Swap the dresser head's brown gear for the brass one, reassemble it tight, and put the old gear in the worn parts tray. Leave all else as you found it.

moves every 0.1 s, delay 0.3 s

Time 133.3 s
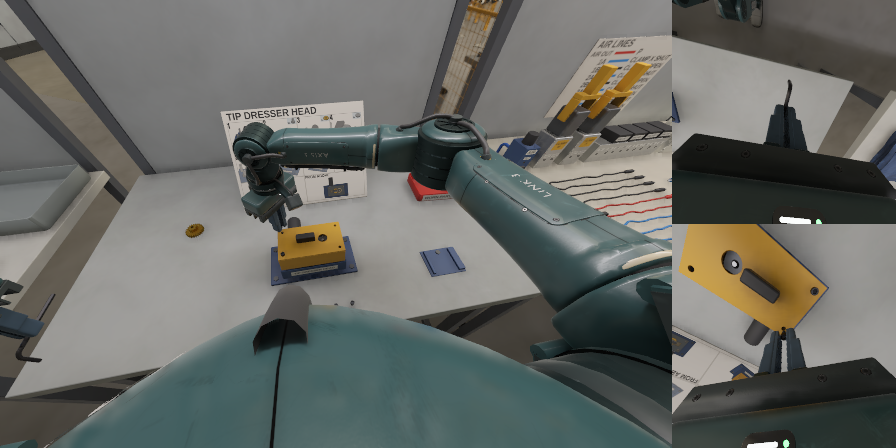C550 R467605334500600500442500418009e540543319 L387588271500600500401500483004e371535197 E490550

R528499456499542500500
R528500454499543500500
R527500454499543500500
R527501454499543500500
R528501455499543500500
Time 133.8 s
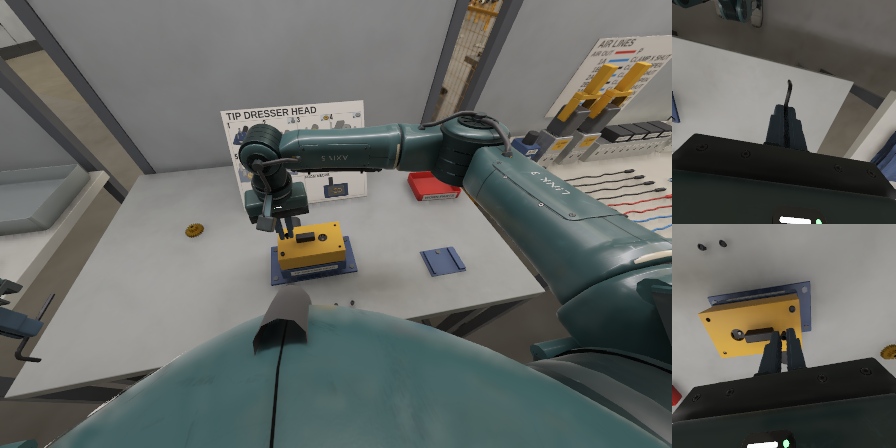C550 R474601322500600501402500481009e550544320 L387588271500600500401500483004e371535197 E490550

R526504458499542499500
R519514469499542499500
R511526481499543500500
R505536492499543500500
R501541498499543500500
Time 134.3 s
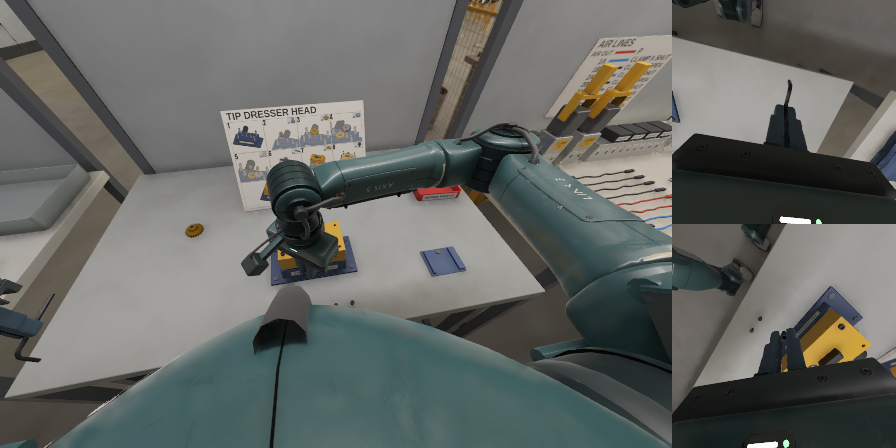C550 R488602299500600501416499555009e561547320 L386588271500600500401500483004e371535197 E490550

R500542500500542500500
R500541500500542500500
R500536500500542501500
R500529500500540501500
R500518500501525500500
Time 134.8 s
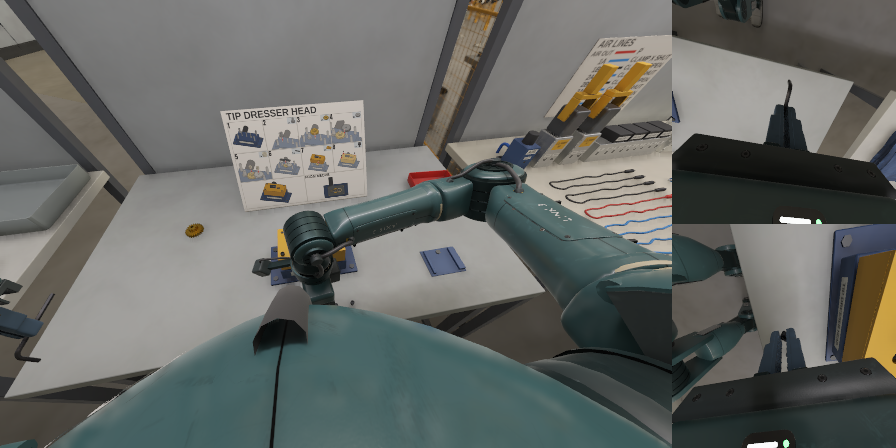C550 R491620294501600499479501598009e563561316 L387588271500600500401500483004e371535197 E490550

R500509500500509500500
R500503500500501500500
R500502500
hold
hold
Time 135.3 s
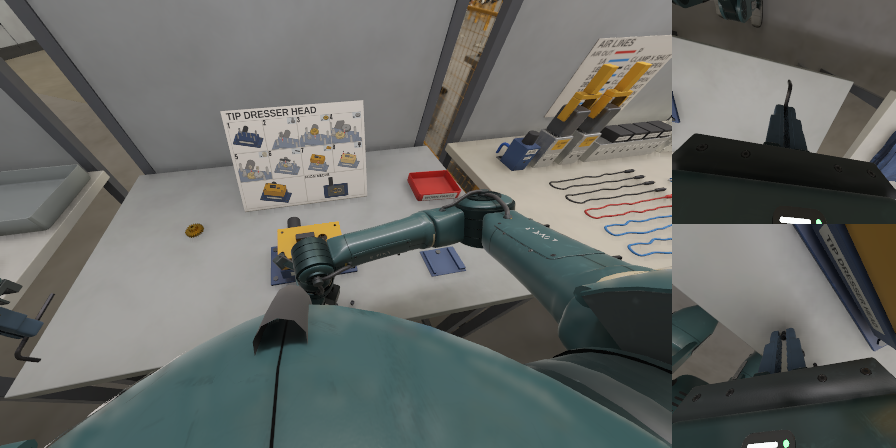C550 R491633294500600500531500595009e564571311 L387588271500600500401500483004e371535197 E490550

R500501500
R500500500500500500511
R500499500
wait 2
R500497500
R500484500
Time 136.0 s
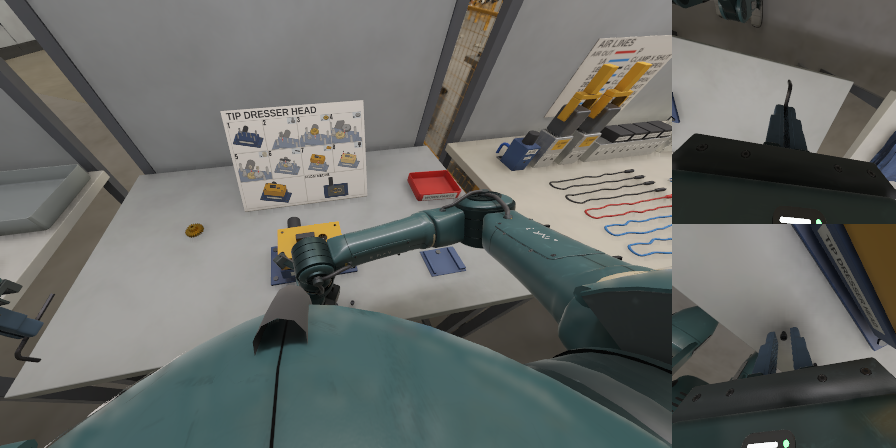C550 R491632294500600500532500595019e564571311 L387588271500600500401500483004e371535197 E490550

R500469500
R500461500500503500503
R501460500500505500500
R500461501500507500500
R498463502500507499500
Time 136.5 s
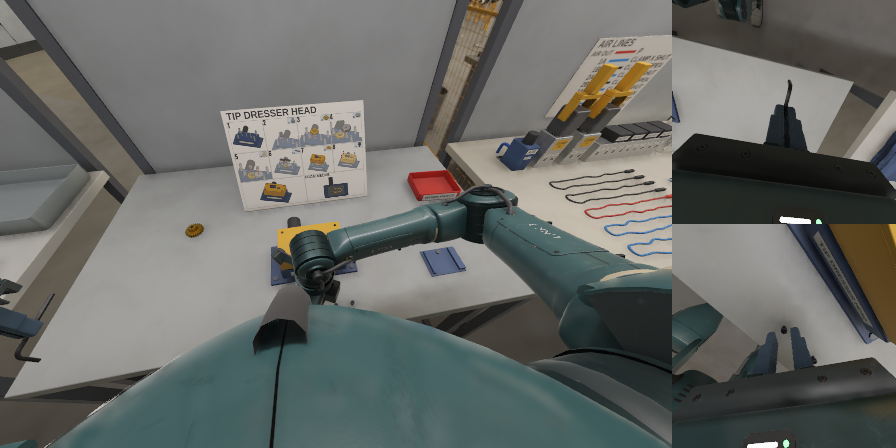C550 R491626294500600500532500595020e564568313 L387588271500600500401500483004e371535197 E490550

R492470508500507499500
R484479518500506500500
R475489529500507500500
R468496536500507500500
R465500539500507500500
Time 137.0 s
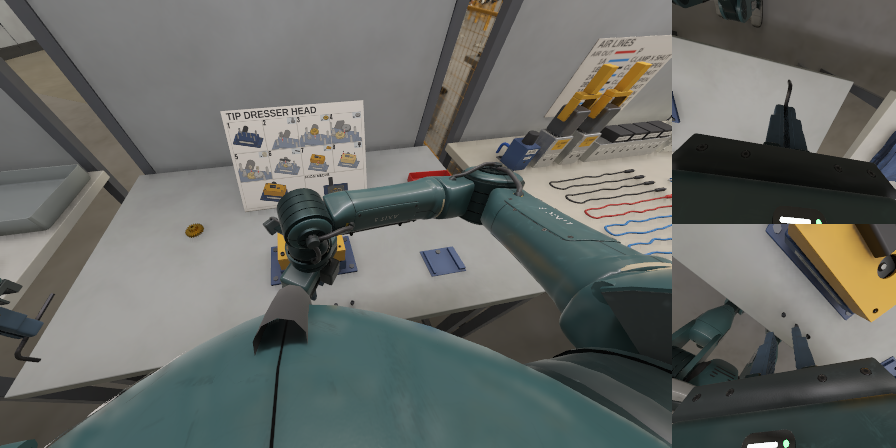C550 R490606296500600500542500591023e562560316 L386588271500600500401500483004e371535197 E490550

R466501537500506500500
R475506527500506501500
R484511517501506501500
R494510508501504500500
R498504502
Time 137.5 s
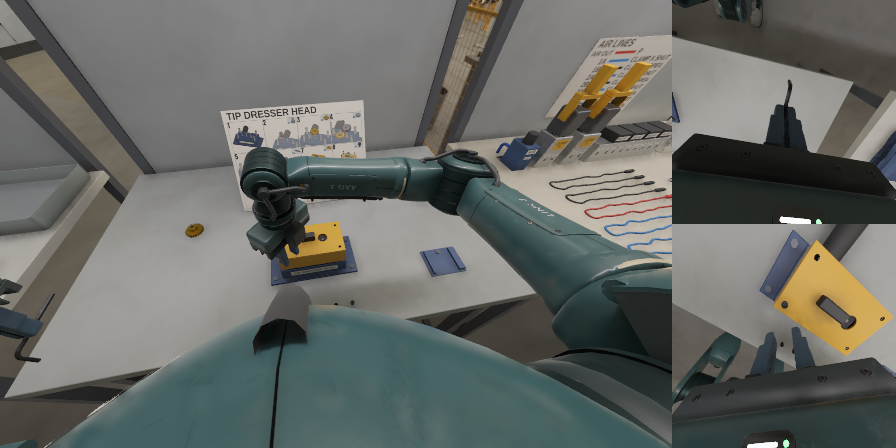C550 R476603311501600500552500585023e549556317 L387588271500600500401500483004e371535197 E490550

hold
hold
R500504501500500501494
R500508501
R500509501
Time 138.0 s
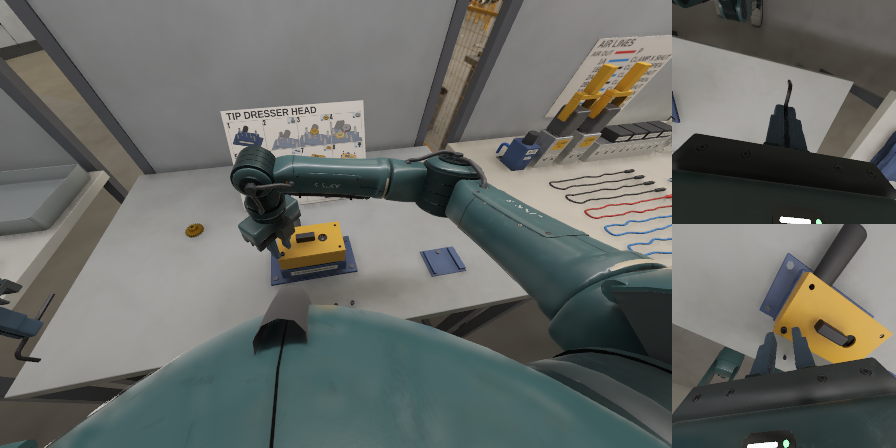C550 R470607317500600500558500581023e545557317 L387588271500600500401500483004e371535197 E490550

R499508500
R499505500
R500502500500500500483
hold
hold
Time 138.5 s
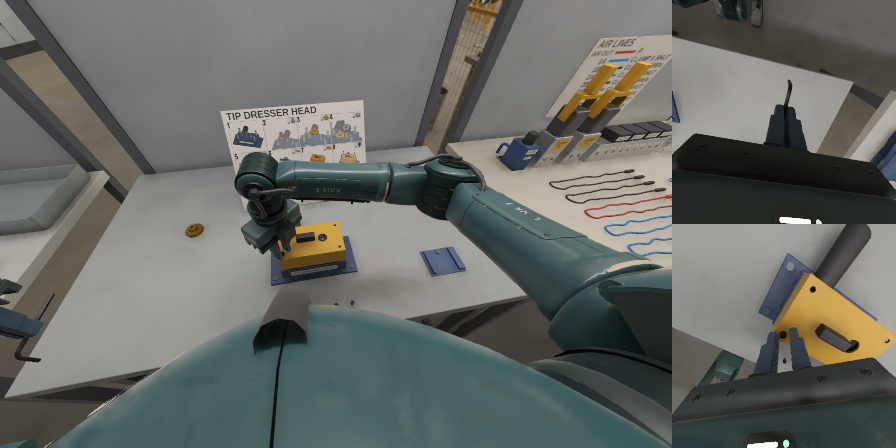C550 R470610318500600500558500581017e545558316 L387588271500600500401500483004e371535197 E490550

hold
R500500500500496499500
R500500500500476499500
R500500500501453500500
R500500500501441500500
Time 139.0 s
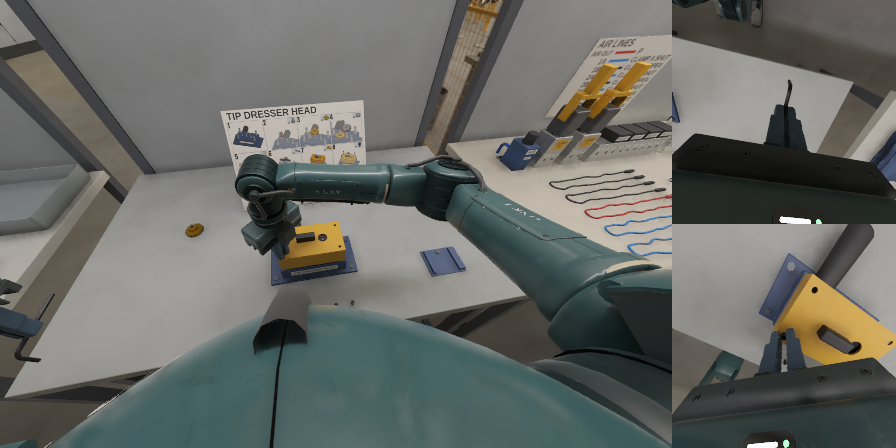C550 R470610318499600500558500581009e545559316 L387588271500600500401500483004e371535197 E490550

R500500500501438500500
R500500500501438500500
R500500500501439500500e500495501
R500500500501439500500
R500500500501438500500
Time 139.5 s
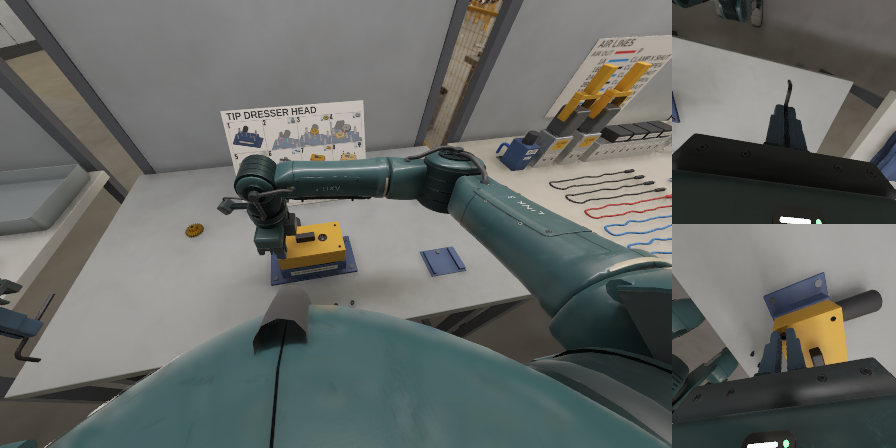C550 R470610318500600500483500599009e545554317 L387588271500600500401500483004e371535197 E490550

R500500500501438499500
R500500500501438499500
R500500500500438500500
R500500500500438500500
R500500500501438500500
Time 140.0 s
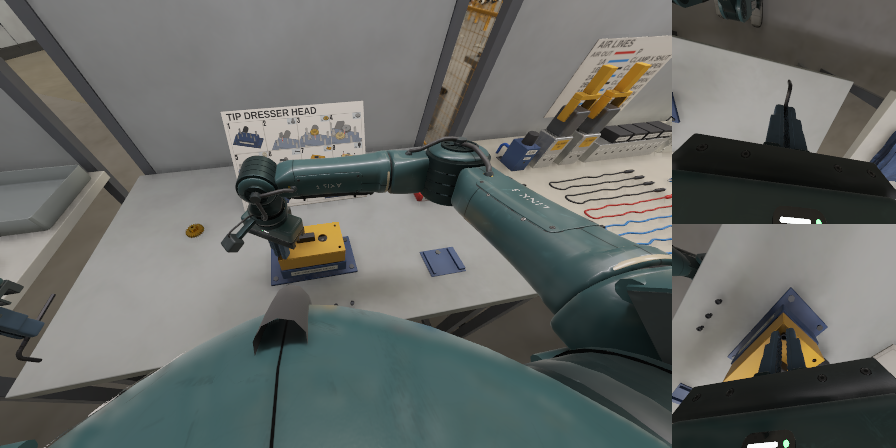C550 R470611318499600501404499528009e545551318 L386588271500600500401500483004e371535197 E490550

R500500500501439500500
R500500500501439499500
R500500499501442499500
R500500499501463500500
R500500499500486500500
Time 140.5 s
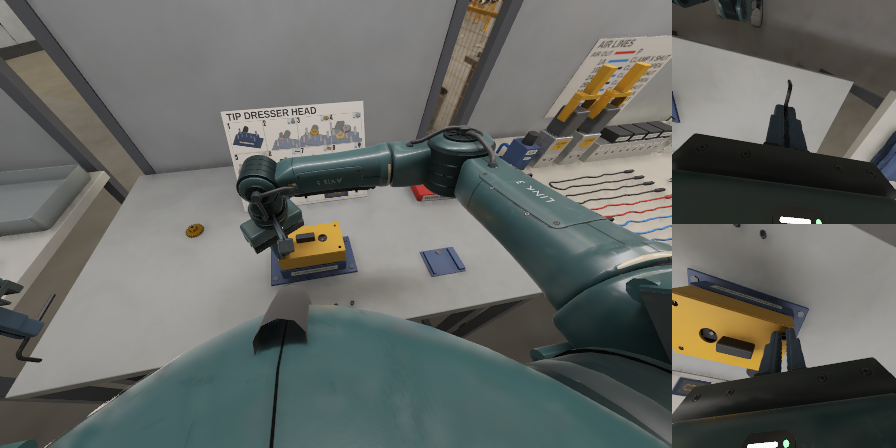C550 R470611318499600500433499425009e545547319 L387588271500600500401500483004e371535197 E490550

hold
hold
R500500500500502500510
R500500500500508500507
R500500500500528500500
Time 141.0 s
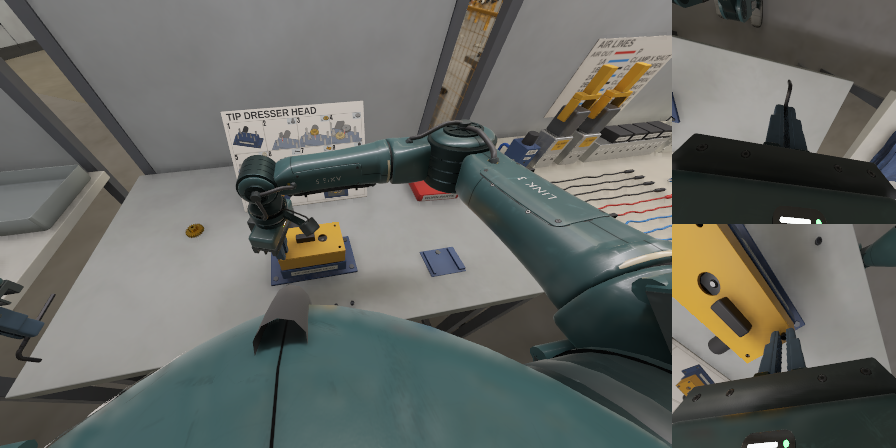C550 R470611318499600500483500402009e545546319 L387588271500600500401500483004e371535197 E490550

R500500500499548500500
R500500500499558500500
R500500500499561500500e501508499
R500500500500562500500
R500500500500561500500
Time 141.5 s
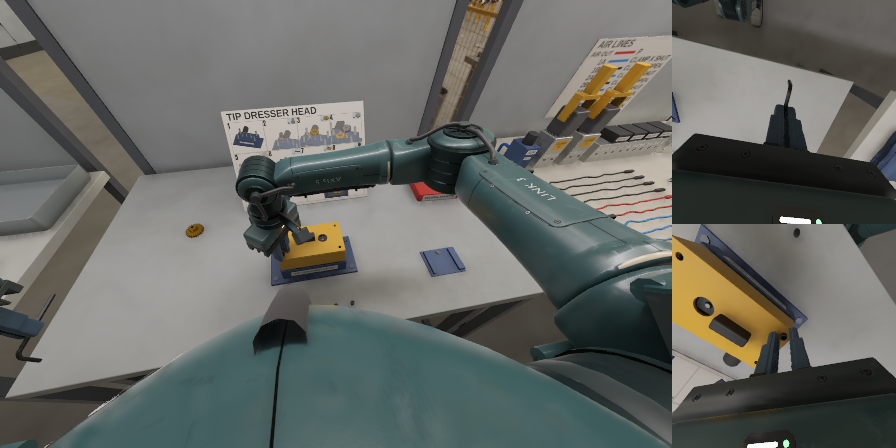C550 R470611318499600500448500415016e545546319 L387588271500600500401500483004e371535197 E490550

R499500500500561501500
R500500500499561501500
R501501500499561500500
R500500501499561500500e500512497
R500500500500561500500
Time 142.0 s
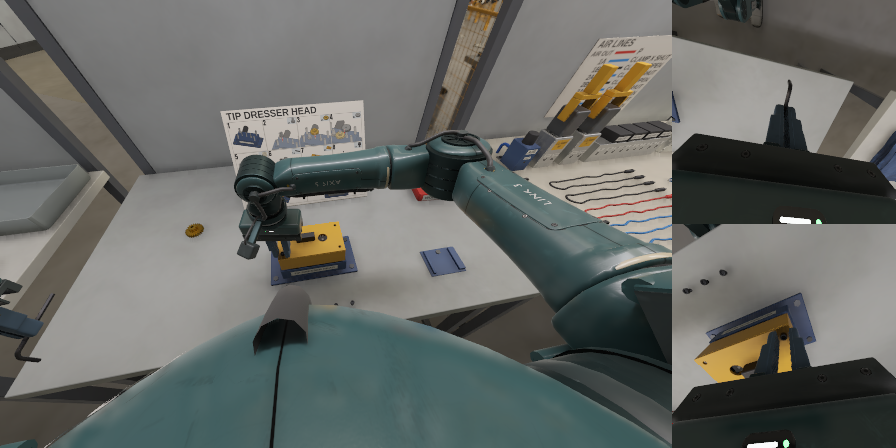C550 R470610318500600501400500497016e545549319 L387588271500600500401500483004e371535197 E490550

R500500500500561500500
R500500500499561500500
R500500500499561501500
R500501500500561500500
R500501500500561500500
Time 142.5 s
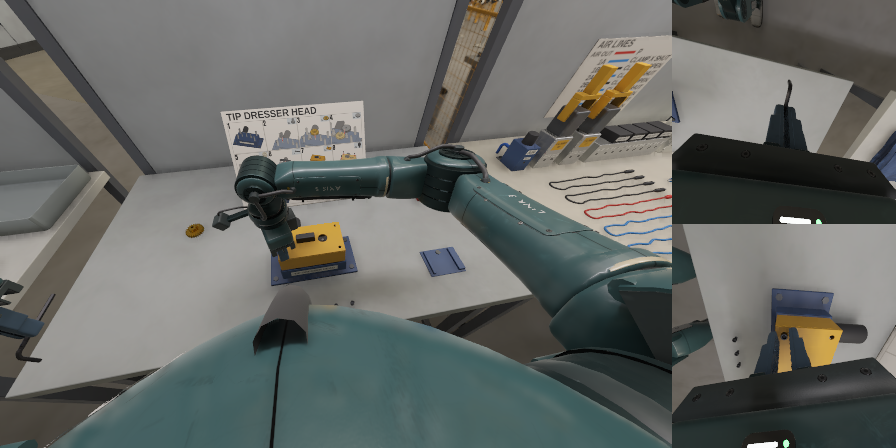C550 R470611318500600500464500593016e545555317 L386588271500600500401500483004e371535197 E490550

R500500500499561500500
R501500500499561500500
R500500500500561500500
R500500499500561500500
R500500500499562500500e498515494
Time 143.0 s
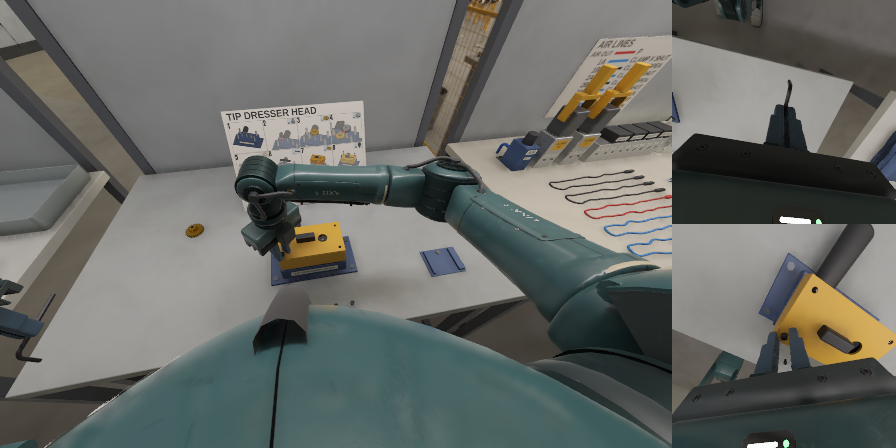C550 R470611318500600500567500574016e545560316 L387588271500600500401500483004e371535197 E490550

R500501500499561500500
R500501500499561500500
R499500500500561500500e499504498
R500500500500561500500
R500499500500557500484
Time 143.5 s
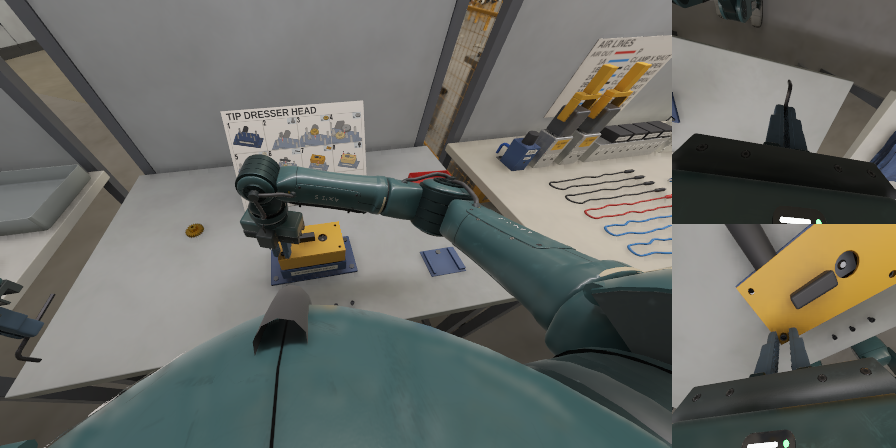C550 R470611318500600499596500473016e545566313 L387588271500600500401500483004e371535197 E490550

R500500500499537500500
hold
R500500501500502500500
R500500500
hold
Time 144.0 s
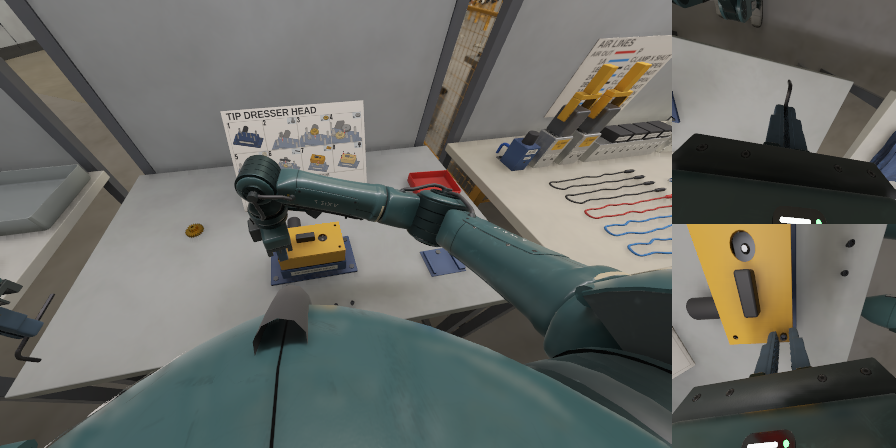C550 R470611318499600500532500405016e544570311 L387588271500600500401500483004e371535197 E490550

R500500500500496500500
R500500500500475500500
R500500500501452500500
R500500500501441500500
R500500500501439500500
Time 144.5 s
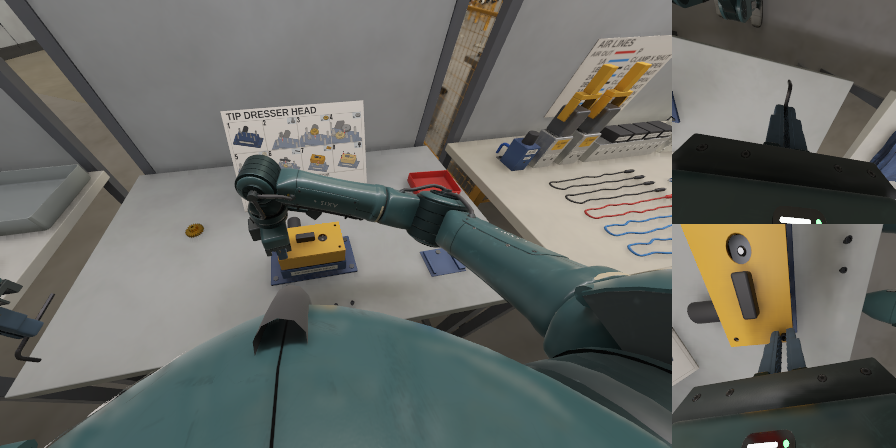C550 R470611318499600500532500405009e544570311 L387588271500600500401500483004e371535197 E490550

R500500500501438500500
R500500500501438500500
R500500500501438500500
R500500500501438500500
R500500500501438500500
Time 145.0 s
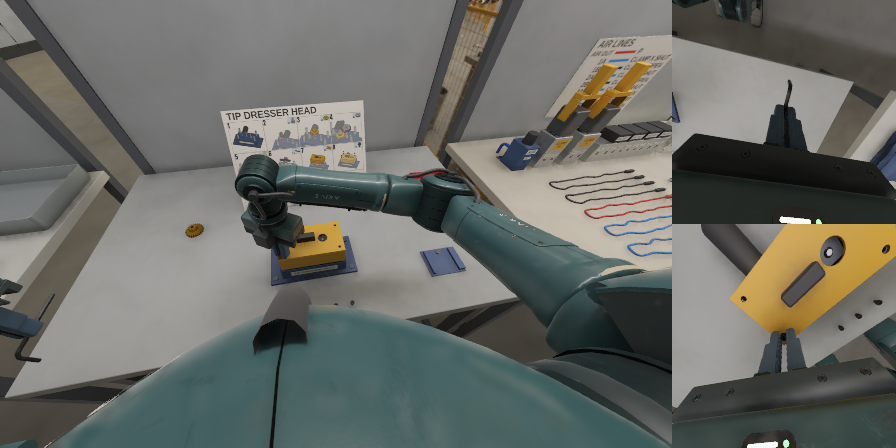C550 R470611318499600500597500475009e545563315 L387588271500600500401500483004e371535197 E490550

R500500500501438500500
R500500500501439499500
R500500500501438499500
R500500500501438500500
R500500500500438500500
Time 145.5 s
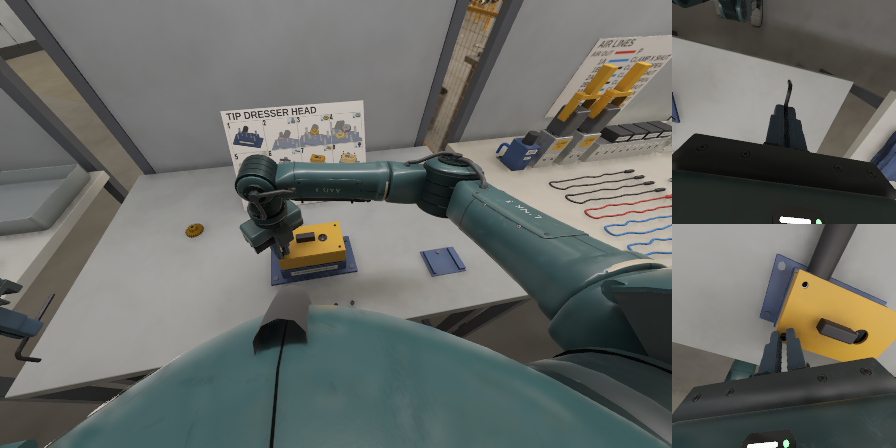C550 R470610318499600500564500577009e545557317 L387588271500600500401500483004e371535197 E490550

R500500500501438500500
R500500500501438500500
R500500500501438500500
R500500500501438499500
R500500500501438499500
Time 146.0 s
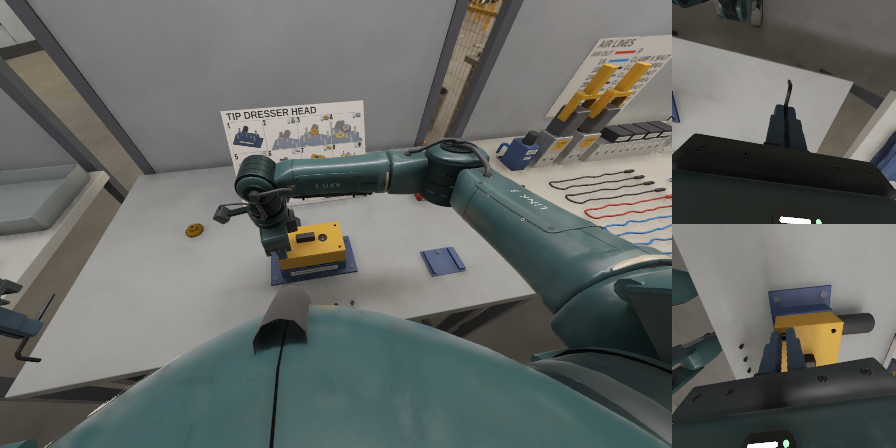C550 R470610318500600500458500591009e545551318 L387588271500600500401500483004e371535197 E490550

R500500500501439500500
R500500500500438500500
R500500500500438500500
R500500500501439500500
R500500500501438500500
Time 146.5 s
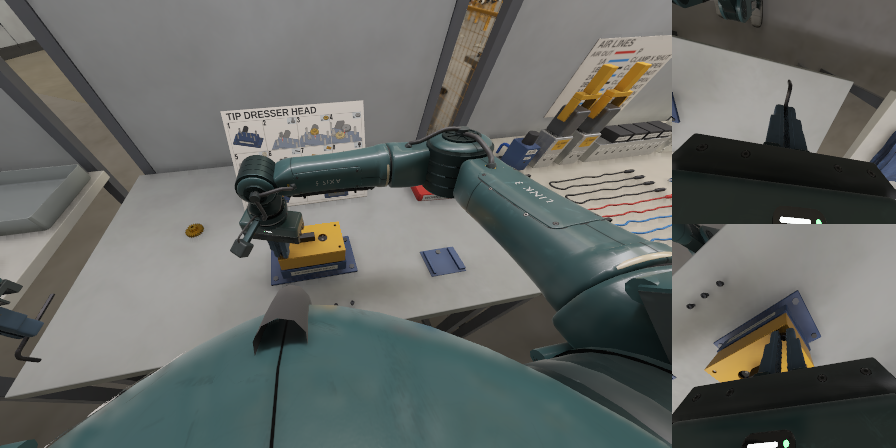C550 R470610318499600501400499502009e545547319 L387588271500600500401500483004e371535197 E490550

R500500500501438500500
R500500500501442499500
R500500500501463500500
R500500499500486500500
hold
